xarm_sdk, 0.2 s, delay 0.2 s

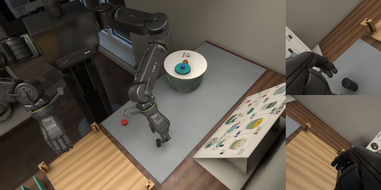R 514 -190 194, 0 0 -100, 100 0 0, 59, tips 13 3 105, 18 75 106, 3 75 105, -10 76 102, -24 78 91. L 634 113 76, -1 0 -100, -98 -19 0, 43, tips 13 -11 105, 20 -67 105, 6 -67 105, -9 -34 55, -18 -33 50. Base. Camera 968 -89 804, -58 28 -77, 53 84 -10
right.set_servo_cartesian([514.1, -190.2, 194.4, -179.9, 0.0, 89.9])
right.set_gripper_position(624)
right.move_thumb(12.7, 3.4, 104.6)
right.move_index(17.6, 75.1, 105.6)
right.move_middle(3.4, 75.4, 105.3)
right.move_ring(-10.4, 76.3, 102.2)
right.move_little(-23.7, 78.1, 90.7)
left.set_servo_cartesian([634.4, 113.0, 76.5, 179.7, 0.3, -79.0])
left.set_gripper_position(452)
left.move_thumb(12.7, -11.4, 104.7)
left.move_index(19.7, -66.9, 105.3)
left.move_middle(5.5, -66.8, 105.0)
left.move_ring(-8.6, -33.5, 55.0)
left.move_little(-18.3, -32.8, 49.7)
base.move(0.0, 0.0, 0.0)

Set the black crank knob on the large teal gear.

right.set_servo_cartesian([513.9, -190.0, 194.3, -179.9, 0.0, 89.9])
right.set_gripper_position(628)
right.move_thumb(12.7, 3.5, 104.6)
right.move_index(17.6, 75.3, 105.5)
right.move_middle(3.4, 75.6, 105.3)
right.move_ring(-10.5, 76.2, 102.2)
right.move_little(-23.6, 78.1, 90.8)
left.set_servo_cartesian([640.7, 102.6, 69.2, 180.1, 0.1, -79.0])
left.set_gripper_position(456)
left.move_thumb(12.8, -11.6, 104.7)
left.move_index(19.6, -66.8, 106.0)
left.move_middle(5.5, -66.9, 105.8)
left.move_ring(-8.6, -33.5, 55.1)
left.move_little(-18.1, -32.9, 49.8)
base.move(0.1, 0.0, 0.0)
